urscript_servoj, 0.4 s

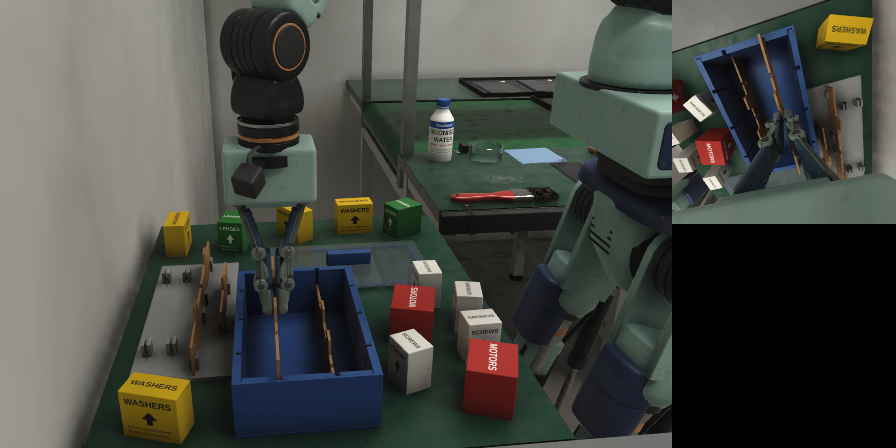R joints -1 54 26 94 -33 39 -47, 530 174 857, 0 0 -100, 100 1 0, 2. Torso joints 429. Camera 530 823 1217, -10 -92 -39, -99 11 0
servoj([-0.0132, 0.9485, 0.4479, 1.6419, -0.5846, 0.6868, -0.8205])
rq_move(251)
set_torso([0.429])

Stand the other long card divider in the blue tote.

servoj([-0.0407, 1.0255, 0.4083, 1.6170, -0.6124, 0.6269, -0.8013])
rq_move(255)
